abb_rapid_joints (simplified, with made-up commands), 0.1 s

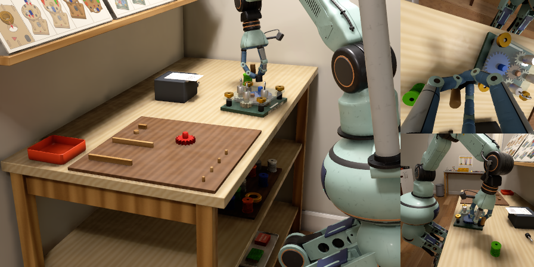R joints 48 36 78 6 74 -121, 322 -392 73, -21 17 -96, 35 93 8, 9, tips 0 -8 143, 9 -7 139, -11 13 146. Torso joints 155. Base. Camera -100 1387 554, 32 -88 -36, -94 -33 -1
MoveAbsJ [48.3,36.0,78.3,5.7,73.8,-121.4], v10, fine, tool0;
g_MoveTo 8.8;
Set_thumb [0.0,-8.5,143.3];
Set_index [9.4,-7.5,138.9];
Set_middle [-11.0,12.6,145.5];
Set_torso [155.2];
Set_base [0.0,0.0,0.0];

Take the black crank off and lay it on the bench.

MoveAbsJ [48.6,43.5,69.6,4.5,78.9,-134.4], v400, fine, tool0;
g_MoveTo 22.7;
Set_thumb [0.0,13.5,127.7];
Set_index [-17.1,-10.5,121.4];
Set_middle [19.9,-12.7,115.8];
Set_base [-0.1,0.2,0.0];
